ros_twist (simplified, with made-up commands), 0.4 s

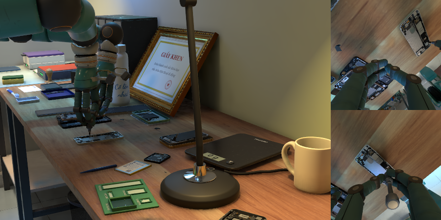R 516 -88 65, 0 0 -100, -71 -70 0, 4, tips 0 -10 145, 12 9 146, -12 13 146. L 580 46 55, -29 -12 -95, -70 -65 29, 0, tips 0 6 145, 12 -4 146, -12 -3 146. Base. Camera 172 -1256 391, 43 87 -25, 90 -45 -2

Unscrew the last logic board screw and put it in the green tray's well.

right_twist: {linear: {x: -0.003, y: -0.005, z: 0.006}, angular: {x: 0.00, y: 0.00, z: -1.41}}
right_gripper: {position: 0.000}
right_thumb: {thumb_x: 0.000, thumb_y: 0.000, thumb_z: 0.000}
right_index: {index_x: 0.000, index_y: 0.000, index_z: 0.000}
right_middle: {middle_x: 0.000, middle_y: 0.000, middle_z: 0.000}
left_twist: {linear: {x: 0.000, y: 0.000, z: 0.000}, angular: {x: 0.00, y: 0.00, z: 0.00}}
left_gripper: {position: 0.000}
left_thumb: {thumb_x: 0.000, thumb_y: 0.000, thumb_z: 0.000}
left_index: {index_x: 0.000, index_y: 0.000, index_z: 0.000}
left_middle: {middle_x: 0.000, middle_y: 0.000, middle_z: 0.000}
cmd_vel: {linear: {x: 0.000, y: 0.000}, angular: {z: 0.000}}
